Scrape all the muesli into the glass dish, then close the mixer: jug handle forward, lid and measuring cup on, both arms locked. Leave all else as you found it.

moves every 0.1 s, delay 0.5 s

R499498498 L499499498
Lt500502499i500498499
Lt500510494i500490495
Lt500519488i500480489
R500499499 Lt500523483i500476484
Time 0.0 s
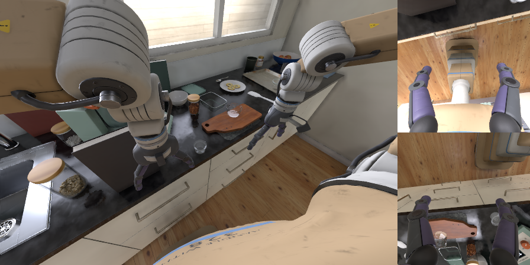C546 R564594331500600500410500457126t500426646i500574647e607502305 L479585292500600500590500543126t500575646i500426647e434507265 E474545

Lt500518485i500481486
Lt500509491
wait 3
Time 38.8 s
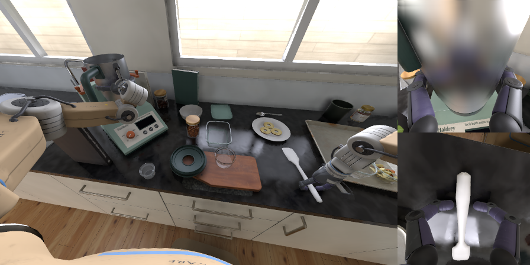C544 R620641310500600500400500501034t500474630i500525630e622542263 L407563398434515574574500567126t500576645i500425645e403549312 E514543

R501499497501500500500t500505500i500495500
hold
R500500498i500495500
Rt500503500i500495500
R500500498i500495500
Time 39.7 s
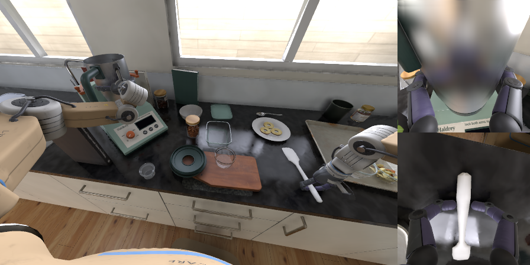C544 R620641310500600500400500501026t500479630i500521630e622542262 L407563398434514574574500567126t500576645i500425645e403549312 E514543

Rt500515492i500478486
Ri500480487
R501500498t500515493i500478487
hold
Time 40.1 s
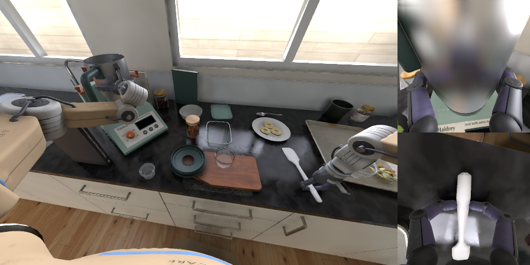C544 R620641310500600500400500501021t500480630i500517630e622542262 L407563398434515574574500567126t500576645i500425645e403549312 E514543

R500500498i500478487
Ri500478486
Rt500511495i500477485
hold
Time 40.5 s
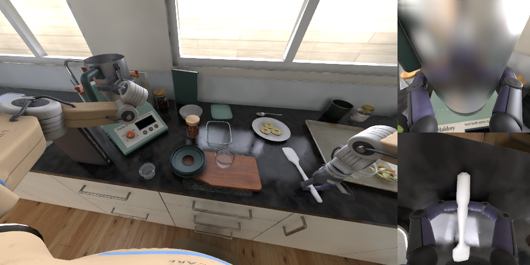C544 R620641310500600500400500501015t500482628i500514629e622542262 L407563398434515574574500567126t500576645i500425645e403549312 E514543

hold
hold
R501499498t500510498i500477485
Li500545507
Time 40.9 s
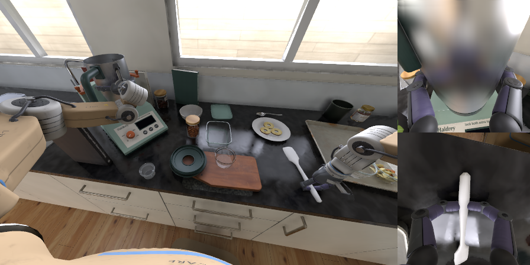C544 R620641310500600500400500501010t500486626i500513629e622542262 L407563398434515574574500567126t500576645i500425645e403549312 E514543

R501500498i500476484
hold
hold
R501498498t500507498i500482489
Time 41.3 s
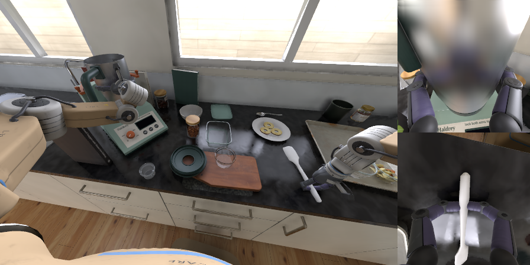C544 R620641310500600500400500501009t500487625i500513629e622542262 L407563398434515574574500567126t500576645i500425645e403549312 E514543

R502497497t500502499i500494497
Rt500499500i500501500
Rt500499500
hold
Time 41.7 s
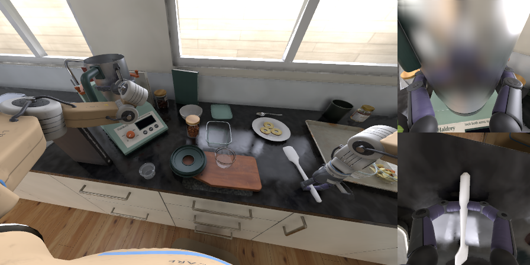C544 R620641310500600500400500501009t500487626i500513630e622542262 L407563398434515574574500567126t500576645i500424645e403549312 E514543

Rt500503500i500489494
Rt500509497i500480488
Rt500514494i500474482
Rt500514493i500476483
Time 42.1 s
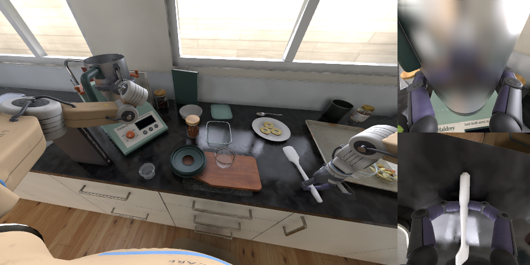C544 R620641309500600500400500501013t500486627i500515632e622542262 L407563398434515574574500567126t500576645i500424645e403549312 E514543

hold
Rt500511495i500476483
Rt500509497
hold
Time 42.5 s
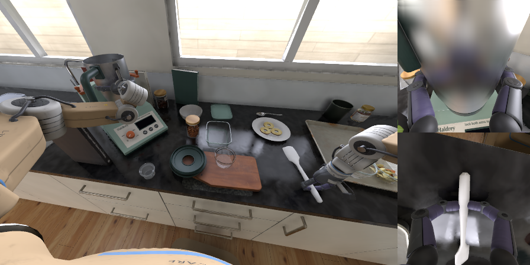C544 R620641309500600500400500501011t500486627i500513631e622542262 L407563398434515574574500567126t500576645i500424645e403549312 E514543

R501498498502500500500
R501497498506500500500
R501495498511500500500
R500494498513500500500t500507499i500476481
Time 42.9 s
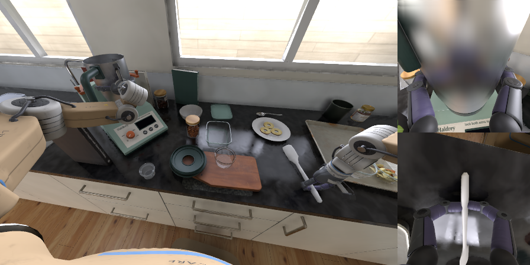C544 R620640310500600500400500501006t500491624i500513631e622542262 L407563398434515574574500567126t500576645i500424645e403549312 E514543

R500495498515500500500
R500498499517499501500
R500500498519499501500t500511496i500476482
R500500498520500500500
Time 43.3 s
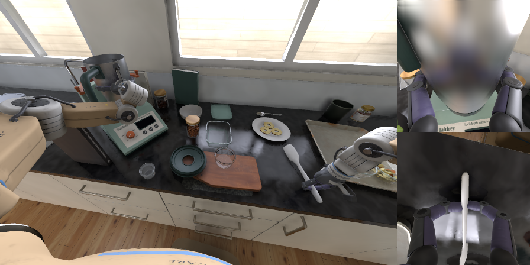C544 R620640310500600506400500501005t500491624i500512632e624541259 L407563398434515574574500567126t500576645i500424645e403549312 E514543

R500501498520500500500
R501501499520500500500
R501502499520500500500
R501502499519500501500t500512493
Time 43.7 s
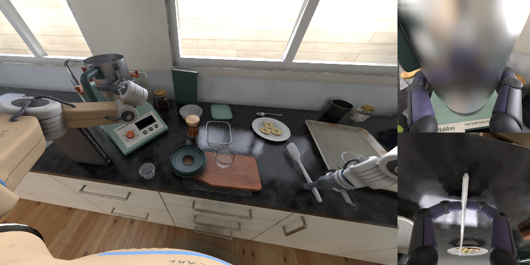C544 R620639310500597525400500501004t500490626i500510631e633542248 L407563398434514574574500567126t500576645i500424645e403549312 E514543

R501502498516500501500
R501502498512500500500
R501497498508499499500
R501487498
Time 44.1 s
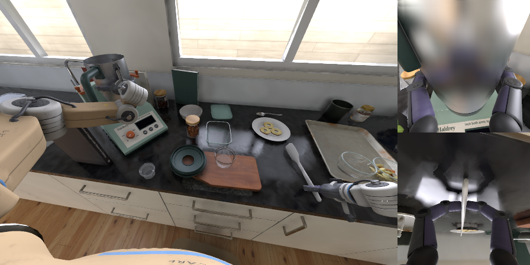C544 R620639311501584554400500501003t500490627i500510631e639546233 L407563398434514574574500567126t500576645i500424645e403549312 E514543

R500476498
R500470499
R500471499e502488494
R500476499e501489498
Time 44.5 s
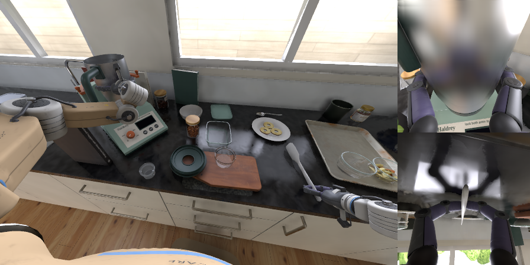C544 R620639312501573568400500501003t500490627i500510631e641551225 L407563398434514574574500567126t500576645i500424645e403550313 E514543

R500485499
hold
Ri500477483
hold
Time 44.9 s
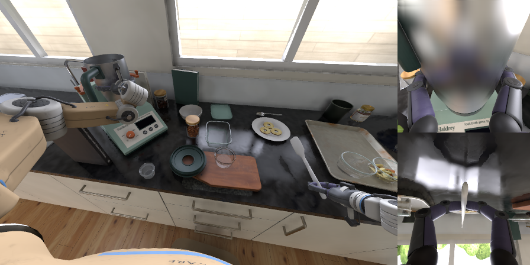C544 R620629312501571571400501501003t500490628i500510631e642548220 L407563398434514574574500567126t500576645i500424645e403549312 E514543

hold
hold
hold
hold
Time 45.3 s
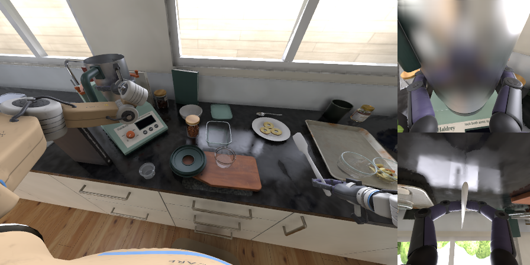C544 R620624312501571570400501500003t500490628i500510631e642545218 L407563398434514574574500567126t500576645i500424645e403550312 E514543

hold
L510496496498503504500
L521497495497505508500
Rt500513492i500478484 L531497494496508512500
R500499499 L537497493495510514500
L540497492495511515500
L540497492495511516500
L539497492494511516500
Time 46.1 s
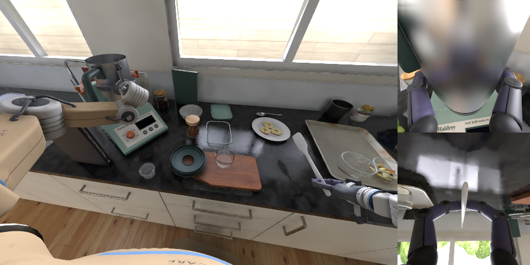C544 R620624312501571570400501500003t500490628i500510631e642545218 L410563398435513575576503565126t500575645i500424645e403549312 E514543

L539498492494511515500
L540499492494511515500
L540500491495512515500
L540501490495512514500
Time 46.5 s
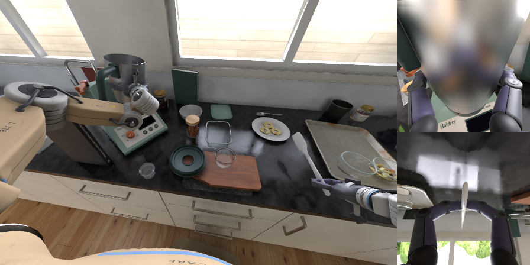C544 R620624312501571570400500500003t500491628i500510631e642545218 L423563397443507582581520555126t500576645i500424645e408542315 E514543

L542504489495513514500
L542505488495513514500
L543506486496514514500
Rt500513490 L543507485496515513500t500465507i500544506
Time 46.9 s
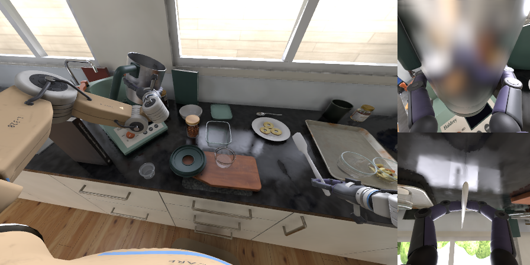C544 R620624312501571570400500500003t500491628i500510631e642545218 L440564394456502590582542539126t500576645i500424645e414538317 E514543

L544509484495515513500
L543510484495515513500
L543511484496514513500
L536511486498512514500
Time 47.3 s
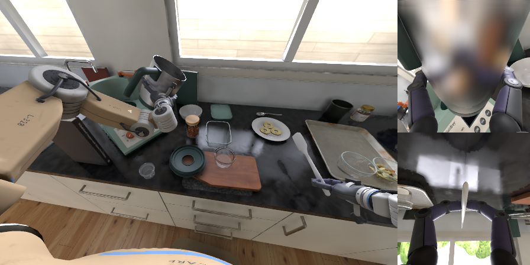C544 R620625312501571570400500500003t500491628i500510631e642545218 L461567390475501597576562518126t500576645i500425646e420536318 E514543

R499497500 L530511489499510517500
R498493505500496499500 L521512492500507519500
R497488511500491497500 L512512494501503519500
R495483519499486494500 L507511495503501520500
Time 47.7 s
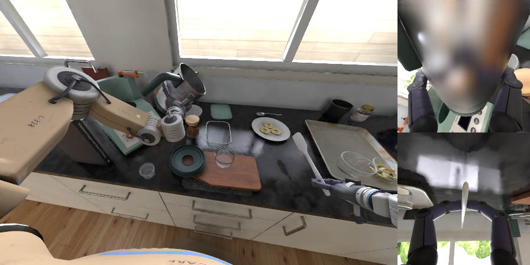C544 R620625312501571570400500500003t500491628i500510631e642545218 L480572385496505600565576499126t500577645i500425646e426537319 E514543

R493479526497482492500 L505511496504500520500
R493475532497479490500 L505509497504500519500t500463507i500542506
R494471535497477489500 L505509497503500519500
R497472531499476490500 L506507497503500519500i500552504
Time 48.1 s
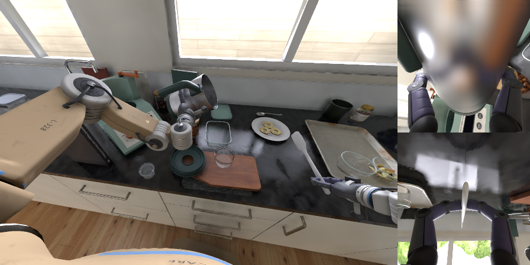C544 R619623314498571570400501496003t500491628i500510631e641545219 L493578381507506600544589491126t500577644i500426646e432540320 E514543

R500475525501475491500 L508507496503500518500
R503479520504475492500i500478485 L509505495504500517500
R504481517507475493500e492492519 L509503495503501515500
R503485516511476493500e492496517 L507500497502500513500
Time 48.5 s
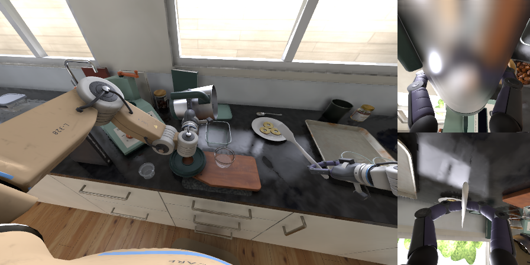C544 R617615326488574566406513469003t500491627i500510631e640541227 L496584380506503600518598496126t500577644i500426646e439542319 E514543

R501488516513477493500 L505499497502500510500
R499494514515479493500 L505498497502500508500
R498498513517480493500 L505497497502500508500
R497501512519482493500 L505497498502500509500
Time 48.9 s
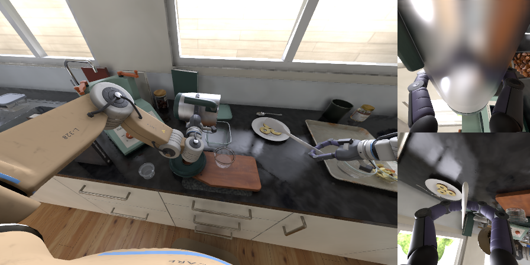C544 R617606336475575561425525438003t500491627i500510631e637536238 L500588379506499600493600501126t500579643i500429647e445545318 E514543

R494501512520483494500 L505497497502500509500
R490502514522485495500 L505496497502500509500
R486502516524489496500 L504495498502500508500
R480502519526492496500 L503495498502500508500
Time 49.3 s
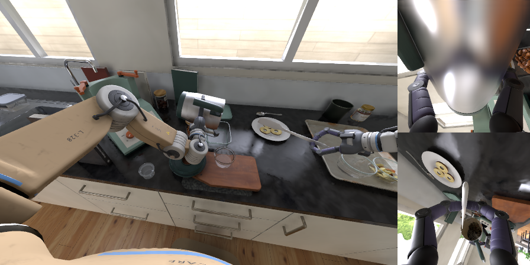C544 R618602343462568563449542425003t500491627i500510631e635535243 L502589379506498600480598504126t500579643i500429647e448546318 E514543

R476504522527496497500 L503494497502500508500
R470507529527501497500 L503493497502500508500
R466509535525505496500 L503493498502500508500
R467508536520508496500 L503493499501500508500
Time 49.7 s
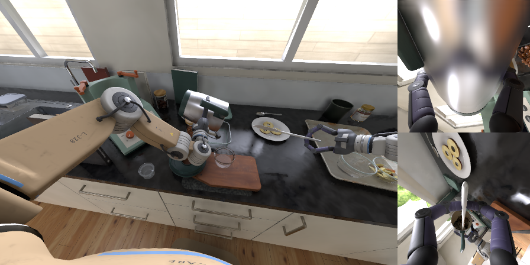C544 R615603350449550570475570433003t500491627i500510631e633543247 L505589378507496600467594506126t500579643i500429647e450547317 E514543

R469508533516510497500 L503492498501500508500
R474505525511509498500 L502492498502500508500
R481502516506508498500 L501493498502500507500
R489500508503505499500
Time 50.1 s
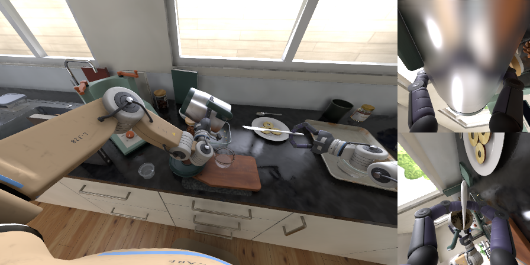C544 R604606362448524582483591462003t500491627i500510632e627558252 L507587377507494600457590509126t500579643i500428647e451547317 E514543

hold
hold
hold
hold
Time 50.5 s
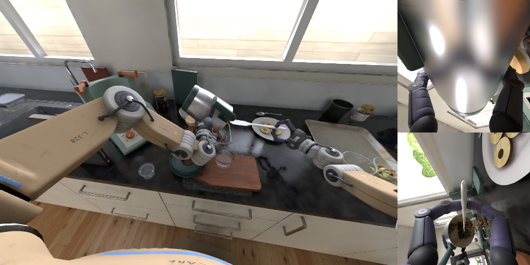C544 R595609374457510590485597482003t500491627i500510632e611573261 L509586377508493599448585510126t500579643i500428647e453546316 E514543

hold
R497495496 L498496499
R496495496
L498496498
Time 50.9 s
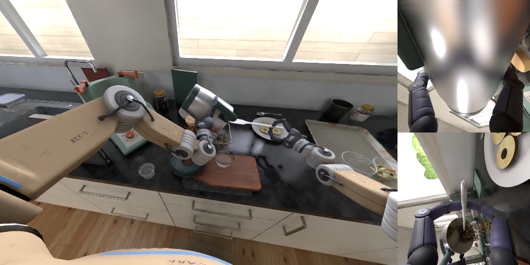C544 R592609377461508592485598485003t500491627i500510632e608575263 L510586377508492599445583511126t500579643i500428647e453546316 E514543

hold
L498497499
hold
hold
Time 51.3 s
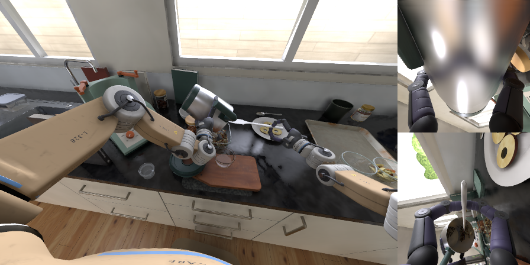C544 R592609377461508592485598485003t500491627i500510632e608574263 L509585377508492599445583511126t500579643i500428647e453546316 E514543

hold
hold
hold
Rt500513490i500478486
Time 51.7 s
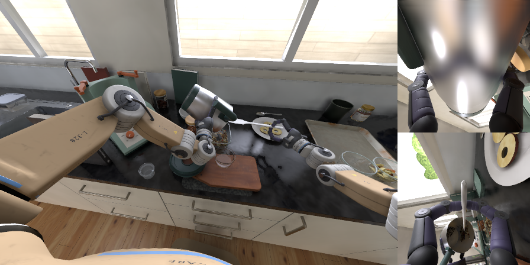C544 R592609377461508592485598485003t500491627i500510632e609574263 L509585377508492599445583511126t500579643i500428647e453546317 E514543

hold
hold
hold
hold
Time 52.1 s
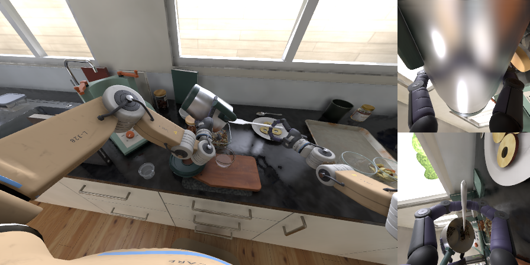C544 R592609377461508592485598485003t500491627i500510632e609574263 L509585377508492599445583511126t500579643i500428647e453546317 E514543

hold
hold
hold
hold
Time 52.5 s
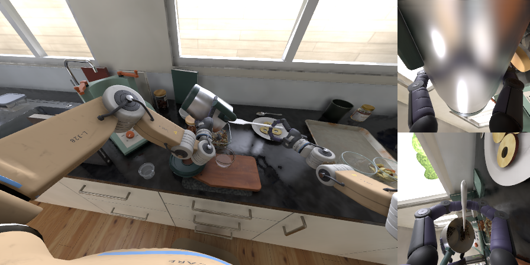C544 R592609377461508592485598485003t500491627i500510632e609574263 L509585377508492599445583511126t500579643i500428647e453546317 E514543

hold
hold
hold
hold
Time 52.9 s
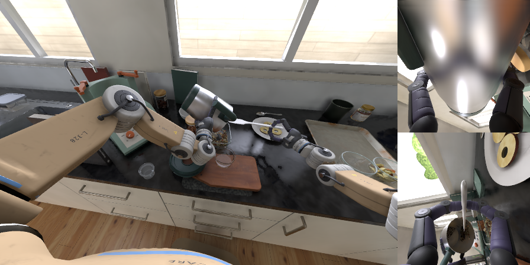C544 R592609377461508592485598485003t500491627i500510632e609574263 L509585377508492599445583511126t500579643i500428647e453546317 E514543

hold
hold
R496496497
R486496494502501503500
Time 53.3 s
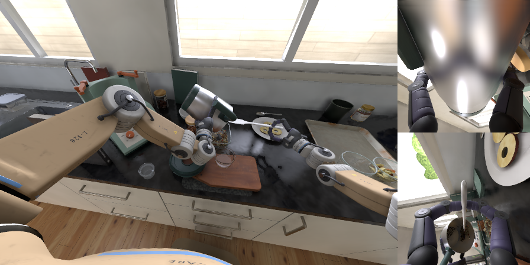C544 R592609377461508592485598485003t500491627i500510632e609574263 L509585377508492599445583511126t500579643i500428647e453546317 E514543

R473495491504501505500
R460495489505502507500
R452493489506502507500
R450490495505502506500
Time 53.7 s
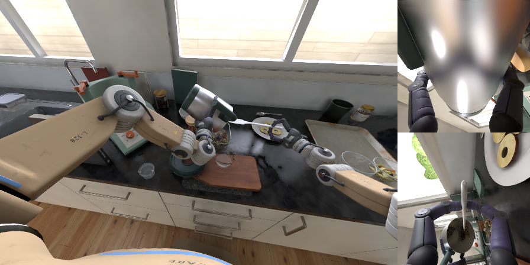C544 R592609377461508592485598485003t500491627i500510632e609574263 L509585377508492599445583511126t500579643i500428647e453546317 E514543

R450487502504501504500
R452484508
R452483512501500501500
R455482512
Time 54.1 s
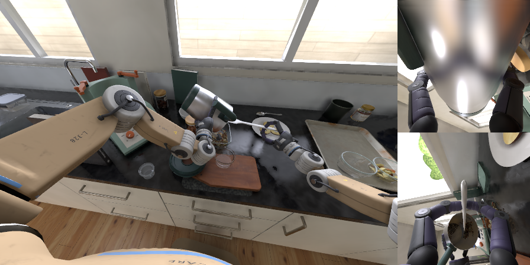C544 R579608374463501593477597490003t500491627i500510632e609576261 L509585377508492599445583511126t500579643i500428647e453546317 E514543

R458483512
R468486509e475493515
R479490508
R495491510501500504500
